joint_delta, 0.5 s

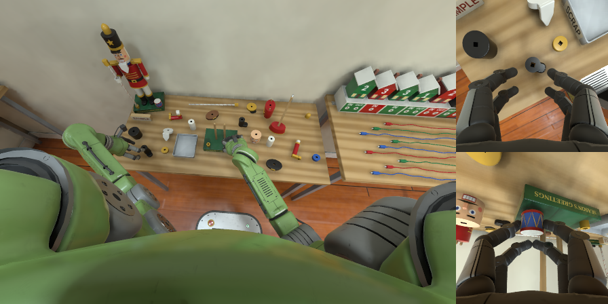R joints -33 -29 41 82 3 -59 -60, 499 20 74, 68 22 -70, -37 93 -6, 30, tips 18 -23 147, 18 24 146, -18 8 142, -18 -8 142. L joints 51 -12 50 64 62 -122 55, 410 470 86, 30 -17 -94, -50 -87 0, 48, tips 18 32 147, 18 -32 146, -18 -32 146, -18 32 146. Torso joints 700. Base. Camera 93 7 805, 43 3 -90, 8 -100 0

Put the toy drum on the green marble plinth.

R509508493486517509482485t500512496i500483495m500499500r500500500 L500500500500500500500501t500500500i500500500m500500500r500500500 B500500500
